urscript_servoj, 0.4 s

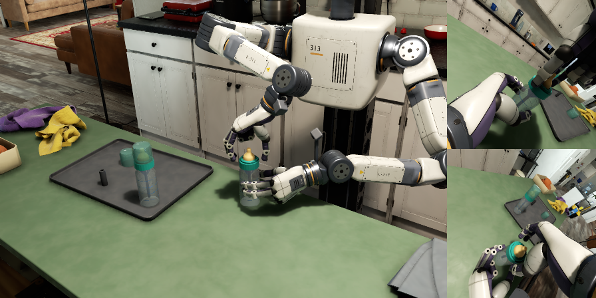R joints 108 6 -107 81 85 -106 138, 572 -37 146, 1 1 -100, 38 -92 0, 64, tips 14 7 124, 24 85 125, 6 86 125, -10 40 60, -22 40 55. L joints 33 32 -50 105 37 -23 90, 567 -32 69, 7 -96 -26, -100 -7 0, 47, tips 15 -17 124, 24 -79 126, 6 -79 126, -10 -43 56, -22 -41 51. Torso joints 619. Base. Camera 1406 463 686, -73 -50 -47, -55 84 -5
servoj([1.8778, 0.0990, -1.8597, 1.4196, 1.4850, -1.8553, 2.4061]) # right
rq_move(85) # right
set_thumb([0.014, 0.007, 0.124]) # right
set_index([0.024, 0.085, 0.125]) # right
set_middle([0.006, 0.086, 0.125]) # right
set_ring([-0.010, 0.040, 0.060]) # right
set_little([-0.022, 0.040, 0.055]) # right
servoj([0.5711, 0.5556, -0.8733, 1.8377, 0.6466, -0.4082, 1.5622]) # left
rq_move(131) # left
set_thumb([0.015, -0.017, 0.124]) # left
set_index([0.024, -0.079, 0.126]) # left
set_middle([0.006, -0.079, 0.126]) # left
set_ring([-0.010, -0.043, 0.056]) # left
set_little([-0.022, -0.041, 0.051]) # left
set_torso([0.619])
set_base([0.000, 0.000, 0.0000])

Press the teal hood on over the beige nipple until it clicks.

servoj([2.0612, 0.2773, -1.9541, 1.6936, 1.5620, -1.7677, 2.3658]) # right
rq_move(89) # right
set_thumb([0.015, 0.009, 0.124]) # right
set_ring([-0.010, 0.040, 0.064]) # right
set_little([-0.022, 0.040, 0.058]) # right
servoj([0.5702, 0.5552, -0.8724, 1.8367, 0.6456, -0.4080, 1.5626]) # left
rq_move(171) # left
set_thumb([0.017, -0.049, 0.115]) # left
set_index([0.022, -0.061, 0.122]) # left
set_middle([0.005, -0.061, 0.121]) # left
set_ring([-0.011, -0.043, 0.056]) # left
set_base([0.000, 0.000, -0.0001])
